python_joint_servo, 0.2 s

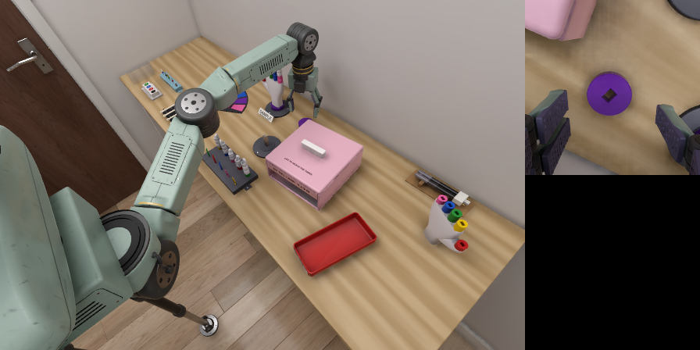R joints -42 104 99 46 74 93 -34, 867 228 861, -1 0 -100, -51 86 1, 76. Torso joints 582. Base. Camera 360 -337 1495, 28 55 -79, 78 -61 -15
arm.servo_j([-0.740, 1.807, 1.735, 0.802, 1.289, 1.627, -0.587])
arm.gripper.move(0.076)
torso.move(0.582)
base.move(0.000, 0.000, 0.000)

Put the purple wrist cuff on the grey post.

arm.servo_j([-0.756, 1.775, 1.745, 0.840, 1.303, 1.585, -0.603])
